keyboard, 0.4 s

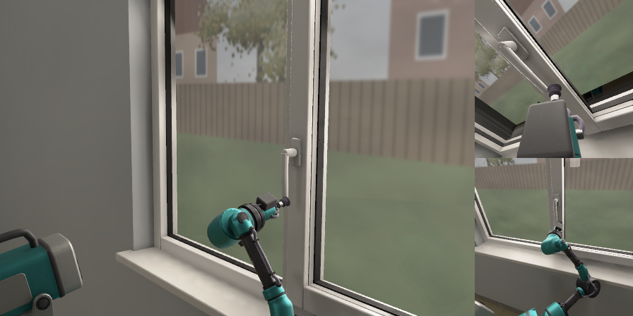R 117 250 1147, 76 -21 62, 64 41 -64, 40. Camera 1661, 0 13 99, 100 -1 0

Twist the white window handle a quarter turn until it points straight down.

> a44 f13 s39
